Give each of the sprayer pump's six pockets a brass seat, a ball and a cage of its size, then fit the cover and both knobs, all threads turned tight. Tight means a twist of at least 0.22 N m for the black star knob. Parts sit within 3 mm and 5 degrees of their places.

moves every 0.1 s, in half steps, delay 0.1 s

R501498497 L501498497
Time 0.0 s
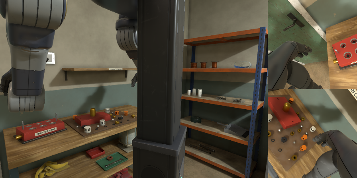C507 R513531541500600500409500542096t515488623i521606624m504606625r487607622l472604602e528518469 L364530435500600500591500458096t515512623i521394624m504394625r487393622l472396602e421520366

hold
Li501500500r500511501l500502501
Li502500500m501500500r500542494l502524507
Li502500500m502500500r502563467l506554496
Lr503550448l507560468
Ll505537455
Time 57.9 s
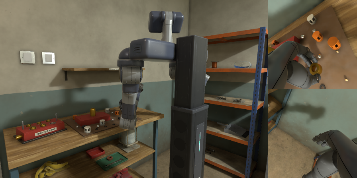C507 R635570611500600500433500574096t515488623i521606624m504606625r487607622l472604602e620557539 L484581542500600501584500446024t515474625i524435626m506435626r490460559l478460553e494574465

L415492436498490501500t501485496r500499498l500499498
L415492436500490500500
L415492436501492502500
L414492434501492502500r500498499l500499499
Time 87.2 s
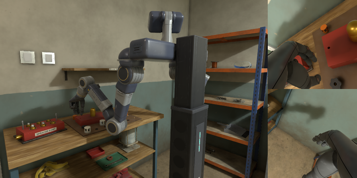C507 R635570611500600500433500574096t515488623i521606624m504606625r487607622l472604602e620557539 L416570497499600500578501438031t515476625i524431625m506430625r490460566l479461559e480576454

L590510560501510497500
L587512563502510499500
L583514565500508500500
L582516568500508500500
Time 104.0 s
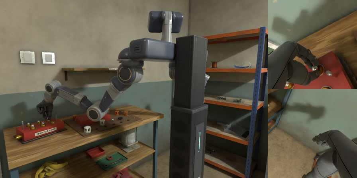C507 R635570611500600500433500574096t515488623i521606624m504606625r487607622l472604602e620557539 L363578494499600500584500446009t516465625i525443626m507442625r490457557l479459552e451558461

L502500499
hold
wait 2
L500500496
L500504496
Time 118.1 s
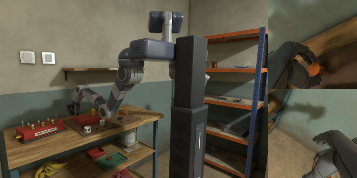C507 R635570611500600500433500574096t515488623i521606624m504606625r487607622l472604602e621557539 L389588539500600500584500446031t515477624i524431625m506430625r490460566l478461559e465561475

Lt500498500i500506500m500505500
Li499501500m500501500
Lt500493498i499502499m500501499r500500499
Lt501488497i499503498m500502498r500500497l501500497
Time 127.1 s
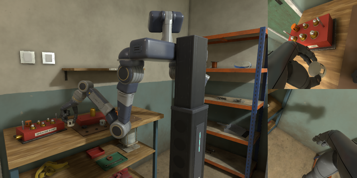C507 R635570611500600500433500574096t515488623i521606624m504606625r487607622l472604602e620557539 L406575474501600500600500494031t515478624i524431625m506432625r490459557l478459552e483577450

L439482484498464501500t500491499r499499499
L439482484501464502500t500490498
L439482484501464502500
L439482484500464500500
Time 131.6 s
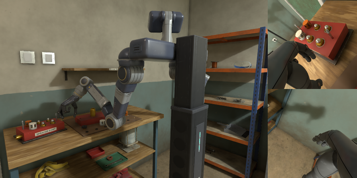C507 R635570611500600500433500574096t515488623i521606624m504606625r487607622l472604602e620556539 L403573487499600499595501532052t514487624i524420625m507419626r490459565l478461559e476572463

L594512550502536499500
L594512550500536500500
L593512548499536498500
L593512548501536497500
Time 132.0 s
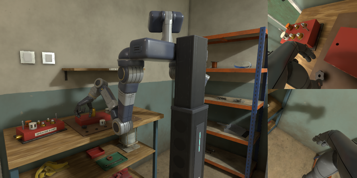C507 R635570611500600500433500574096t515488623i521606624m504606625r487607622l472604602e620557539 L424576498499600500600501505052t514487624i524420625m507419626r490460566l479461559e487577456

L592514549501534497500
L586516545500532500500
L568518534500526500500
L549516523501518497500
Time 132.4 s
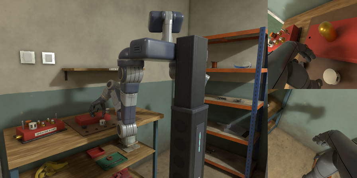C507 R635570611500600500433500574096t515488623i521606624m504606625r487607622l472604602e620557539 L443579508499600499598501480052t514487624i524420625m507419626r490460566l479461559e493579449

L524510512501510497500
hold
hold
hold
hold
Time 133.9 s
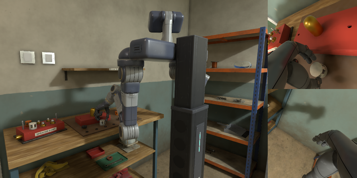C507 R635570611500600500433500574096t515488623i521606624m504606625r487607622l472604602e620557539 L448586511500600500597500476041t515482624i524425625m507426626r490460566l479461559e495579444

Lt500496500i500505500m500506500
Lt500496500i500505500m500506500
Lt500501500i500505500m500501499
Lt500498500i500501500m500502499
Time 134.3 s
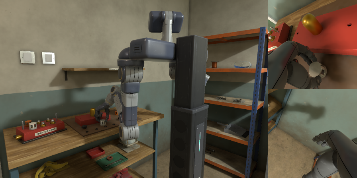C507 R635570611500600500433500574096t515488623i521606624m504606625r487607622l472604602e620557539 L448588511500600500597500477033t515480625i524431625m507432626r490460566l479461559e496579443

Lt501492499i500501500m499503499r500500499l500500499
Lt501488498i499502499m499505499r500500497l500500497
Lt501491498i499502499m500504499
L498496496i499504499m500506499r500500497l501499497
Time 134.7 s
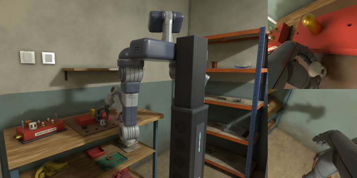C507 R635570611500600500433500574096t515488623i521606624m504606625r487607622l472604602e620557539 L448588511500600500597500477032t515478624i524431625m506432626r490460564l478460557e496580443

L485478491r500500497
L467460483t500492499l501499498
L440452471500498500500m500505498r500500497l500500498
L421452461
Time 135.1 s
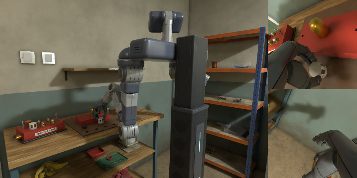C507 R635570611500600500433500574096t515488623i521606624m504606625r487607622l472604602e620557539 L443582509500600500597500477032t515479624i523432625m506433626r490460561l479459555e494579445

L411458457502498499500r500499498l500499498
L408462456t500490498
L405466455500498500500t500489498i500504499m500505498r500499498l500499498
L405468455t500488498i500505499m500506498r500499498
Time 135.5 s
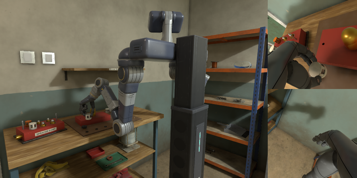C507 R635570611500600500433500574096t515488623i521606624m504606625r487607622l472604602e620557539 L423573500501600500598499478032t515479624i523432625m506433626r490459558l478459552e488577453

L405472455501498502500
L403478454r500499499
L402484452501498502500t499489498r500499499
L402488452
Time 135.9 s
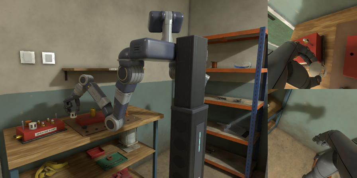C507 R635570611500600500433500574096t515488623i521606624m504606625r487607622l472604602e620557539 L402568490500600500598500479031t515478624i524432625m506433626r490458556l478458551e476573460

L403494454500498500500
L403498454
L403500454499498503500
L410502455
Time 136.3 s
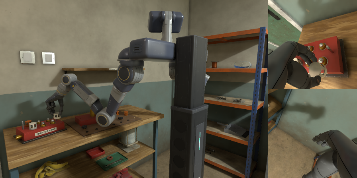C507 R635570611500600500433500574096t515488623i521606624m504606625r487607622l472604602e620556539 L381567481501600500598499480031t514478624i524432625m506432626r490457556l478458551e463566462

L429508465501498502500
L451512477
L476508488
Lt501489498
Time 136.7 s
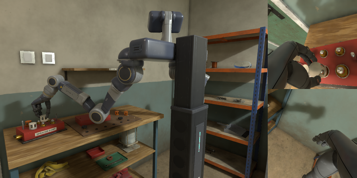C507 R635570611500600500433500574096t515488623i521606624m504606625r487607622l472604602e620556539 L367568474501600500598499481031t514478624i524432625m506432626r490457556l478458551e455561461

L501500497
hold
hold
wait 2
L502500499
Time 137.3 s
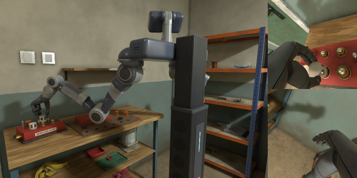C507 R635570611500600500433500574096t515488623i521606624m504606625r487607622l472604602e620556539 L366569474500600500598500481031t514478624i524432625m506432626r490457556l478458551e454561461

hold
hold
hold
L498510496
L496520495
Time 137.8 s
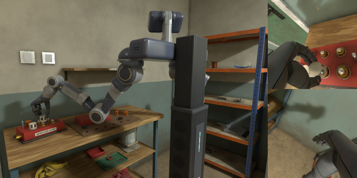C507 R635570611500600500433500574096t515488623i521606624m504606625r487607622l472604602e620557539 L367569474500600500598500481031t514478624i524432625m506432626r490457556l478458551e455561461

L496526495
L498526496
L501522497
L501516497
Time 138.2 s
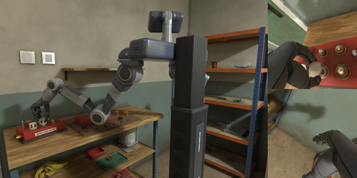C507 R635570611500600500433500574096t515488623i521606624m504606625r487607622l472604602e620556539 L366574474500600500598500481031t514478624i524432625m506432626r490457556l478458551e456563460

L499508498
Lt502489498
hold
Lt501490498i499504499m500505498
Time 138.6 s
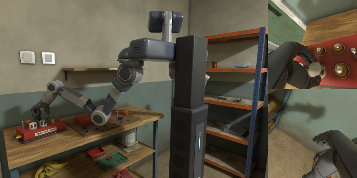C507 R635570611500600500433500574096t515488623i521606624m504606625r487607622l472604602e620556539 L366576474500600500598500481031t515478624i524432625m506433626r490457556l478458551e457563459

Lt500494499i499503499m500503499
L501498497t500498500i500501500m500501500
Lt500501500i500499500m500499500
L501496497t500502500i500498500m500498500
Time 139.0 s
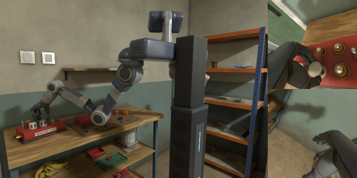C507 R635570611500600500433500574096t515488623i521606624m504606625r487607622l472604602e620557539 L366576474500600500598500481032t515479625i524432625m506432626r490457556l478458551e457563459

L502492499t500503500i500497500m500497500
L505472502t500504500i500496500m500496500
L513452510500504500500t500504500i500493500m500492500r500500503l501502502
L532444530500512500500t500502500r500501504l501503503
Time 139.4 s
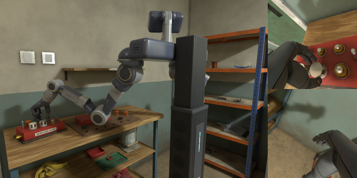C507 R635570611500600500433500574096t515488623i521606624m504606625r487607622l472604602e620557539 L366573474500600500598500481039t515482625i524428625m506429626r490457556l478458551e456563460

L553450549500518500500r500502507l500502505
L567468563500522500500t500499500r500501504
L573486567499524498500r500499503l500500503
L576496568499526498500r500500502
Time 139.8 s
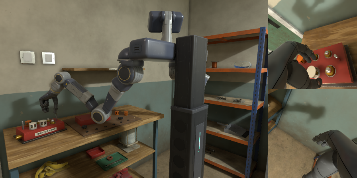C507 R635570611500600500433500574096t515488623i521606624m504606625r487607622l472604602e620557539 L376563484499600500595501470047t515484625i524423625m506422626r490459562l478461556e458562463

L576500568502526499500l501500502
L574502569502526499500
L575502571500526500500r500501502l500500502
L575502571499526498500
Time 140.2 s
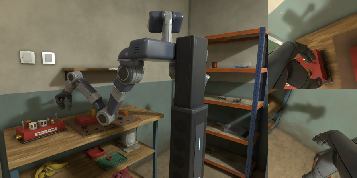C507 R635570611500600500433500574096t515488623i521606624m504606625r487607622l472604602e620557539 L393563500499600500588501452046t515484625i524423625m506422626r490459564l479461558e465566465

L574504569501526497500l500500501
L574508569502524499500
L574510569502524499500
L574510569500526500500
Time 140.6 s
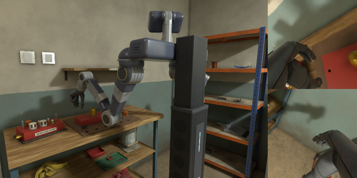C507 R635570611500600500433500574096t515488623i521606624m504606625r487607622l472604602e620557539 L409564516500600500577500436046t515484625i524423625m506422626r490460566l479461560e471568467

L574510569500526500500
L574514569502526499500
L573518567501526497500
L573518567500526500500
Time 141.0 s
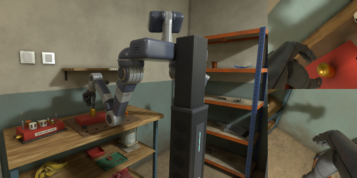C507 R635570611500600500433500574096t515488623i521606624m504606625r487607622l472604602e620557539 L426567531499600500563500422046t515484625i524423625m506422626r490460566l479461560e476569468

L573518567500526500500
L573522567502526499500
L573522567502524499500
L573522567502524499500
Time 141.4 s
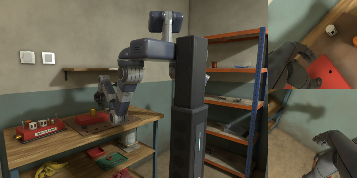C507 R635570611500600500433500574096t515488623i521606624m504606625r487607622l472604602e620557539 L442571547500600500547500412046t515484625i524423625m506422626r490460566l479461560e480569471

L573522567500526500500
L570522564500526500500
L566522559502522499500
L550522547502516499500
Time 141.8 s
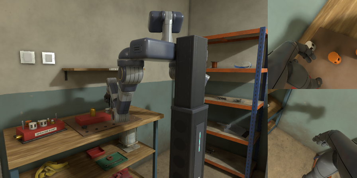C507 R635570611500600500433500574096t515488623i521606624m504606625r487607622l472604602e620557539 L458576562500600499529499404046t515483625i524423625m506422626r490460566l479461560e482568475

L535520531502512499500
L517512515
L505504502
hold
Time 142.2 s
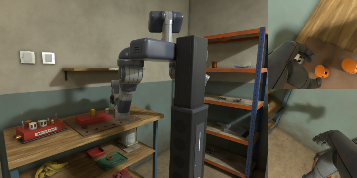C507 R635570611500600500433500574096t515488623i521606624m504606625r487607622l472604602e620557539 L466581570500600499520499402046t515483625i524423625m506422626r490460566l479461560e484566477

hold
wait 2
L498498496
L498496496
hold
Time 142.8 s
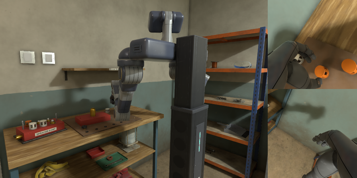C507 R635570611500600500433500574096t515488623i521606624m504606625r487607622l472604602e620557539 L466581570500600500520500402046t515483625i524423625m506422626r490460566l479461560e484566477

hold
hold
L500516496500504500500t500495500i500505500m500506499
L500534494
L500536494500504500500t500495500i500505500m500506500
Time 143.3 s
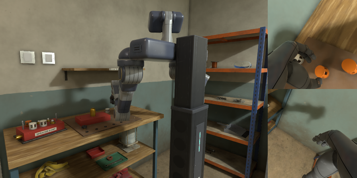C507 R635570611500600500433500574096t515488623i521606624m504606625r487607622l472604602e620557539 L466582570500600500519500402044t515483625i524424625m506424626r490460566l479461560e484567477

L500524496500504500500t500495500i500505500m500505500
L501512497500504500500t500495500i500505500m500505500
Lt500495500i500505500m500505500
Lt500495500i500505500m500505500
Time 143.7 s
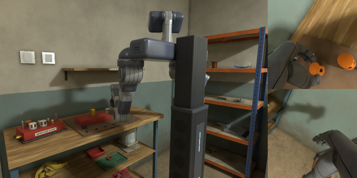C507 R635570611500600500433500574096t515488623i521606624m504606625r487607622l472604602e620557539 L466588569500600499516499401030t515476625i524431625m506431625r490460566l479461560e484568475

Lt500500499i500505500m500499500
Lt500495498i499501499m500501499
Lt501490498i499502499m500503499r500500498l500499498
Lt501489498m500504499r500500497l501500497
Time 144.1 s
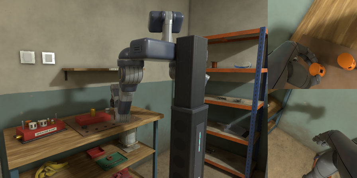C507 R635570611500600500433500574096t515488623i521606624m504606625r487607622l472604602e620557539 L466588569500600499516499401028t515476624i524434626m506433625r490460566l479461560e484568475

Lt501493499l501500497
L498496496i500504499r500500497l501500498
L490476491502496499500r500500497l500500498
L477452481502492499500t500493498l500500498
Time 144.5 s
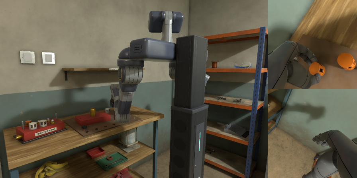C507 R635570611500600500433500574096t515488623i521606624m504606625r487607622l472604602e620557539 L466588569500600499516499401026t515474624i524432625m506433625r490460563l479461556e484568475

L461436469500484500500i499504499r500500497l500500498
L447430457500480500500t500492498l500499498
L441430451500476500500m500504498r500499497l500499498
L435434447498474501500t501491498i499505499m500505498l500499498e486490514
